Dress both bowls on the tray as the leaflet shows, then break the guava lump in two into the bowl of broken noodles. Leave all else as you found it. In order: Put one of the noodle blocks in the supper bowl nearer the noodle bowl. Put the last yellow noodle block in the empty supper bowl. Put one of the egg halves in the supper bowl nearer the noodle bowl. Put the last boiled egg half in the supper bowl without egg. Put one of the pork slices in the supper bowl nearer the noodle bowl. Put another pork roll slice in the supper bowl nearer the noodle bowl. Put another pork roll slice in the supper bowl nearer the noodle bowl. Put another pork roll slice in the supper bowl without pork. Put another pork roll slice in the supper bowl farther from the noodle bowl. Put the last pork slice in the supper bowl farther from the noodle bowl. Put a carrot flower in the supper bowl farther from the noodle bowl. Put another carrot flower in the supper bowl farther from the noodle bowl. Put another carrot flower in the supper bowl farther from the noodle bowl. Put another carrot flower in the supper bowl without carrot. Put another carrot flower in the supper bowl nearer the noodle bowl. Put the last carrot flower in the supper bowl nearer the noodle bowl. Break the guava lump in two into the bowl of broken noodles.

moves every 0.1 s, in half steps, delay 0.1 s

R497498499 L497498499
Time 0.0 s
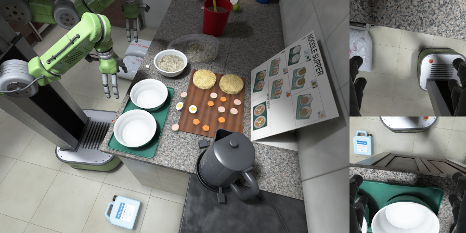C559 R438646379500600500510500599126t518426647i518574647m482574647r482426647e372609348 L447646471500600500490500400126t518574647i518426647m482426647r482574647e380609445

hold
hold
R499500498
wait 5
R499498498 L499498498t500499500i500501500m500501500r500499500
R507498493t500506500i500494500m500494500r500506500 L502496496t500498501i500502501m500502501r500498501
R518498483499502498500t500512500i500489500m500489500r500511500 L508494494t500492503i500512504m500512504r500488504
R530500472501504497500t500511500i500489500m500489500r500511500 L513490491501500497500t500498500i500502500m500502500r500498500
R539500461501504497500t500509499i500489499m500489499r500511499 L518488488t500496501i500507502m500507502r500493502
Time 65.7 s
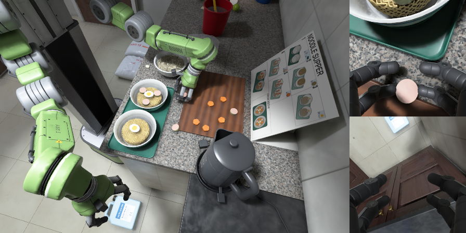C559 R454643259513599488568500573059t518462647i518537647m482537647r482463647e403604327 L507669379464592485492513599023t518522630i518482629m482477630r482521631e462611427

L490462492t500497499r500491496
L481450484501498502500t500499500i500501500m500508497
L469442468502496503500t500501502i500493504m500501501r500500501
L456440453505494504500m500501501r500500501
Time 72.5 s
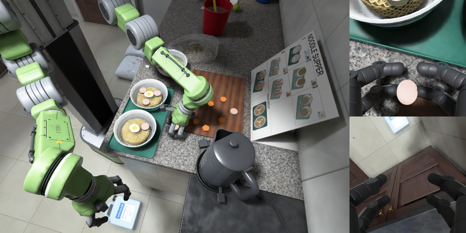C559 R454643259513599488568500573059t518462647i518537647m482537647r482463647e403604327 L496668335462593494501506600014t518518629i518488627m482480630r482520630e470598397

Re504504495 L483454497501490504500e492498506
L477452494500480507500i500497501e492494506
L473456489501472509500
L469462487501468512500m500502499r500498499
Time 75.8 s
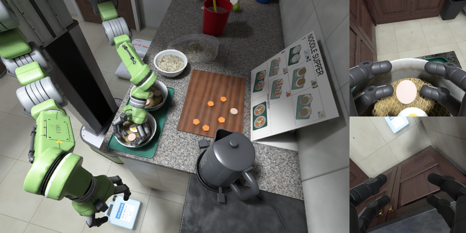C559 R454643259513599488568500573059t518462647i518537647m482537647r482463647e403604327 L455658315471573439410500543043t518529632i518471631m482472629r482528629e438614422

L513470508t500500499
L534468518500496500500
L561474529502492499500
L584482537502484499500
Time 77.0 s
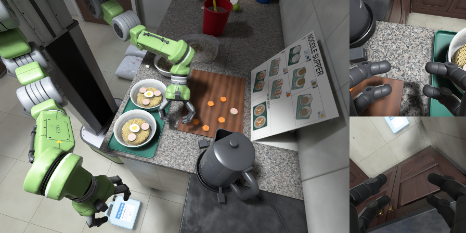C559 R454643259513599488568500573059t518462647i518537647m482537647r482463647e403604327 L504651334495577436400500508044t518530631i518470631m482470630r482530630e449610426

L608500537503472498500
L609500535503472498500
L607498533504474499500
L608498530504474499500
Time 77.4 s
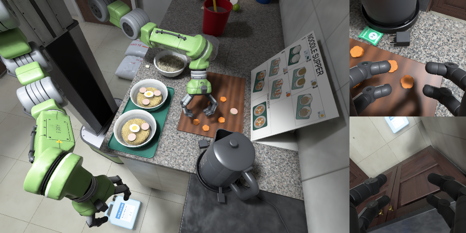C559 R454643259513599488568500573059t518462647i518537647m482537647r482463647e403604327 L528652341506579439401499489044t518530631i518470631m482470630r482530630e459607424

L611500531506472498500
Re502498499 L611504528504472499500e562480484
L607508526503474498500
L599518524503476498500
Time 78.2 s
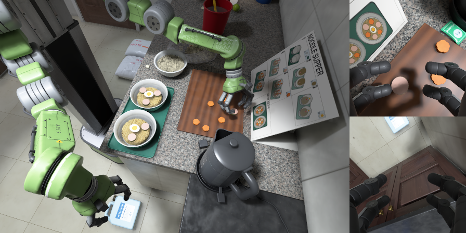C559 R454643259513599488568500573059t518462647i518537647m482537647r482463647e403604327 L568658351522582447409499459044t518530631i518470631m482470630r482530630e484596419

L508516502
L500508500
L498502501
L497498502
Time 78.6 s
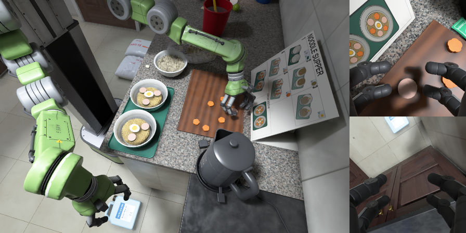C559 R454643259513599488568500573059t518462647i518537647m482537647r482463647e403604327 L571661351523582448409499458044t518530631i518470631m482470630r482530630e487595418

hold
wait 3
L496498501
hold
hold
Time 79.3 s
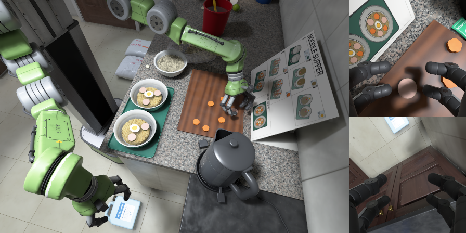C559 R454643259513599488568500573059t518462647i518537647m482537647r482463647e403604327 L570661351524582448409500458044t518530631i518470631m482470630r482530630e487596418

hold
L497514502t500494500i500505500m500505500r500495500
L497528502m500510500
L497530502i500505500m500507500r500495500
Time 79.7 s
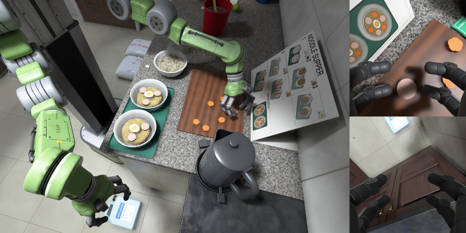C559 R454643259513599488568500573059t518462647i518537647m482537647r482463647e403604327 L570663351524582448409500459039t518527631i518472631m482472630r482528630e487596418

L498518501t500498500i500505500m500505500r500495500
L497510502t500499500i500505500m500503500r500495500
Lt500498500i500505500m500501500r500500501
Lt500497500i500503500m500500501r500501500
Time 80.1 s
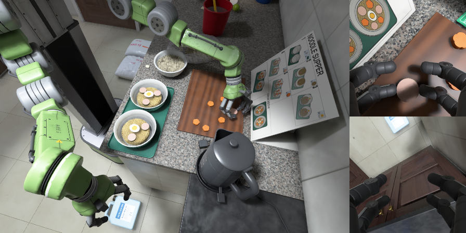C559 R454643259513599488568500573059t518462647i518537647m482537647r482463647e403604327 L570667351524582448409500458029t518523631i518478631m482477631r482523631e488597418

Lt500501500i500501500m500501500r500499500
Lt500500499i500503498m500505498r500495498
L497500502t500498498i500506497m500508497r500492497
L494490502t500496498i500508496m500510496r500490496
L491478501
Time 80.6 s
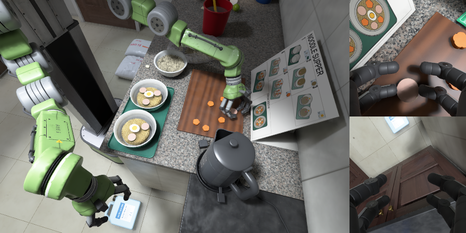C559 R454643259513599488568500573059t518462647i518537647m482537647r482463647e403604327 L570667351524582448409500458024t518522630i518482629m482478630r482522630e488597418

Re503498498 L483462500i500503499e479518505
Re504504495 L469452497500498500500m500507497r500492497
L445448494503494501500t500501502i500493504m500500501r500499501
L424448489503490501500r500499501e436526505
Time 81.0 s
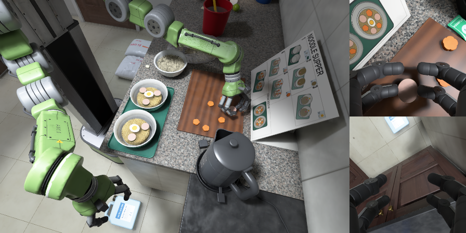C559 R454643259512599489568500573059t518462647i518537647m482537647r482463647e403604327 L567661351524582448409500458015t518519629i518487627m482480630r482521630e483600419

L405460485504488502500
L397468484505488504500r500498500
L391482482505488504500r500497500
L388490482503488505500
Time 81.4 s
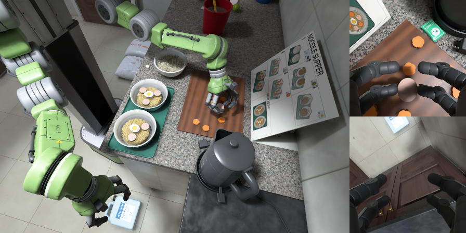C559 R454643259513599489568500573059t518462647i518537647m482537647r482463647e403604327 L549652348528584453413501451023t518520631i518481631m482479631r482522631e467606421

L385498481503488505500m500502499
L388500482505488504500r500497499
L388500482505486504500m500503499
L387500483503486505500
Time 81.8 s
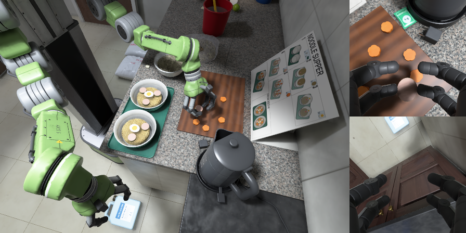C559 R454643259513599489568500573059t518462647i518537647m482537647r482463647e403604327 L526651344530585458418501443023t518520631i518481631m482479631r482521632e451610423

L387502483503488505500r500496498
L387502483505488504500m500503499
L387500483505488504500m500504499
L387500483503488505500
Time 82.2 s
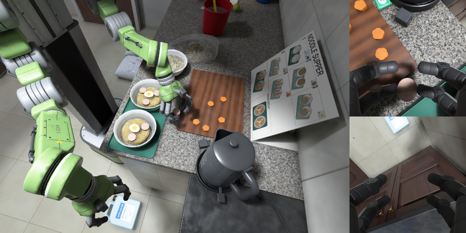C559 R454643259513599489568500573059t518462647i518537647m482537647r482463647e404604327 L503651341532587463424501435023t518520631i518481631m482479631r482521631e440611426

L388500482505488507500r500496498
L388500482505486507500e472498495
Re502500499 L387502483503486505500m500504498e474510491
L389506484503488505500m500505498e476508490
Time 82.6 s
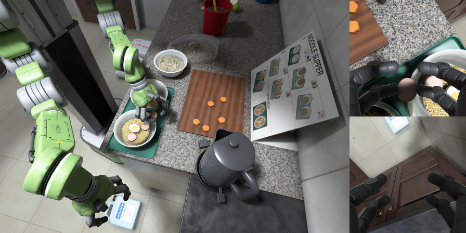C559 R454643259513599488568500573059t518462647i518537647m482537647r482463647e404604327 L480651337533589469430500428023t518520631i518481631m482479631r482520631e432611427

L401510486502492503500e479500490
L416516487502496503500e483498492
L447530493
L477536499m500505498
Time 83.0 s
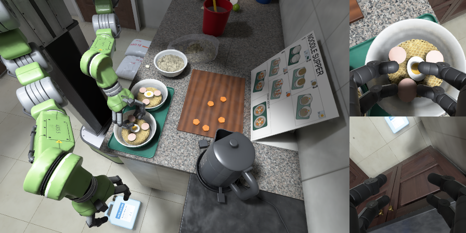C559 R454643259513599489568500573059t518462647i518537647m482537647r482463647e404604327 L459654334533590472435500424023t518520631i518481631m482479631r482520631e427612426

L494530502r500496498
L499518503
hold
L499500503
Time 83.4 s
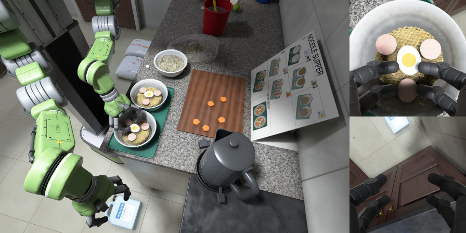C559 R454643259513599488568500573059t518462647i518537647m482537647r482463647e404604327 L456660333532591473435500424023t518520631i518481631m482480631r482520631e426613426

hold
Lm500505498
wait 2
L499500503
L502500503
hold
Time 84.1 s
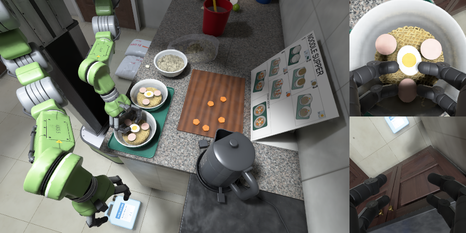C559 R454643259513599488568500573059t518462647i518537647m482537647r482463647e404604327 L456660333532591473435500424023t518520631i518481631m482480631r482520630e427613426

L499498503
hold
hold
hold
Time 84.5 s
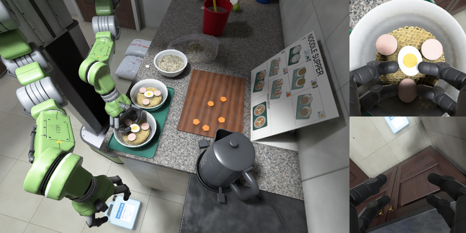C559 R454643259513599488568500573059t518462647i518537647m482537647r482463647e404604327 L456660333532591473435500424023t518520631i518481631m482480631r482520630e427614427

Lt500505500i500494500m500499498r500502499
L499496503t500508500i500491500m500495498r500506499
L499494503m500493499r500507499
L501490502m500493500r500506500
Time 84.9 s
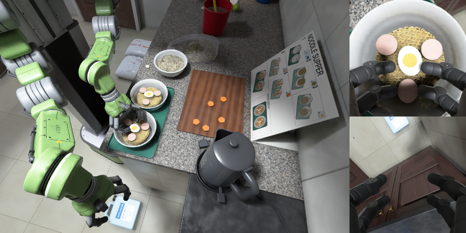C559 R454643259513599488568500573059t518462647i518537647m482537647r482463647e404604327 L456660333532591473435500424035t518526631i518475631m482478629r482523630e427613427

L504482502m500496501
L513472501r500501501
L536472500m500499501
L563476496499500498500r500500501
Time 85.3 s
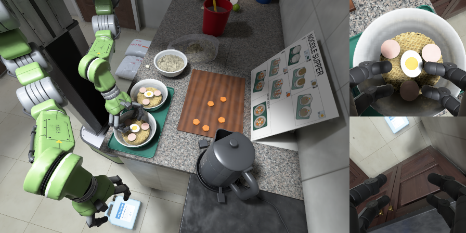C559 R454643259513599488568500573059t518462647i518537647m482537647r482463647e404604327 L458656333532591472435500424040t518528631i518472631m482473630r482528630e427612426

L587482496498500497500
L601486496497500495500
L608490494494500495500
L609492493494498495500
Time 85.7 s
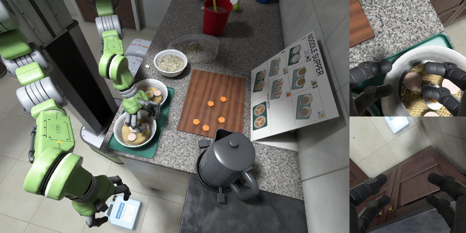C559 R454643259513599488568500573059t518462647i518537647m482537647r482463647e404604327 L477653332534590471435500424040t518528631i518472631m482472630r482528631e432611422

L610494495495498493500
L610496495495500493500
L609498493494500492500
L609498493493500493500
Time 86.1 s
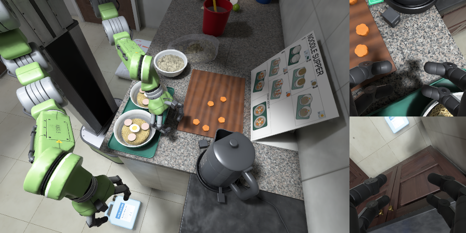C559 R454643259513599488568500573059t518462647i518537647m482537647r482463647e403604327 L501652330537588469435500424040t518528631i518472631m482472630r482528631e440610417

L610496495494500495500
L608496494495500493500
L608498494494500492500
L609500493493500493500
